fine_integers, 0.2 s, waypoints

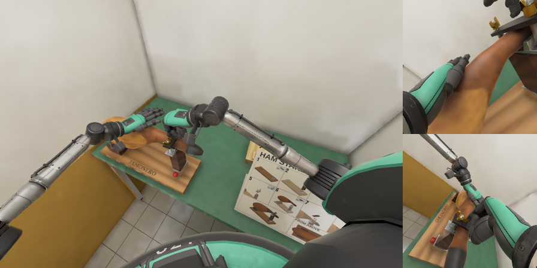R 452 -21 307, 17 20 -97, 64 72 26, 0, tips 21 44 80, 16 53 126, 6 43 74, -10 40 66, -23 39 60. L 592 66 218, 25 -39 -89, -49 74 -46, 29, tips 56 -104 74, 27 -144 97, 4 -153 102, -18 -145 98, -40 -123 86. Base. Head -16 48. Camera 73 -22 725, 64 -18 -74, -27 -96 0
45248,-2073,30722,10798,28298,3745,0,2112,4420,8032,1626,5333,12613,576,4307,7437,-1024,4007,6647,-2258,3894,5951,59201,6616,21753,-8454,28068,-6922,2898,5558,-10434,7350,2660,-14360,9701,411,-15305,10168,-1782,-14493,9766,-3971,-12268,8560,0,0,0,-2776,8382

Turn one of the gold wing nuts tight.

42939,-1752,30559,10811,28331,3706,0,2198,4451,8131,1626,4941,12514,574,4308,7428,-1026,4007,6637,-2257,3895,5942,59078,6741,20048,-8449,27976,-6954,2877,5513,-10424,7414,2669,-14309,9740,417,-15289,10236,-1719,-14467,9751,-3967,-12270,8556,-8,-13,-6,-2735,8227
